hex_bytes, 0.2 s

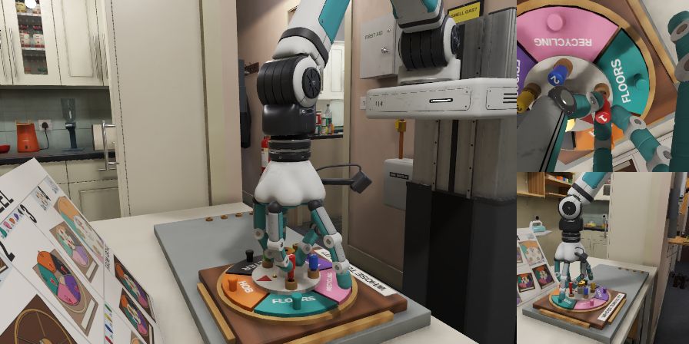R 43 212 491, 0 100 0, -92 0 -40, 10, tips 0 -12 146, 89 -29 145, 8 11 146, -8 11 146, -90 -29 144. Base. Camera 319, 0 16 99, 100 3 0

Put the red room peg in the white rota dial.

7ED7FD803800800800FFF800800800800800800800800800800800800800800800800800800
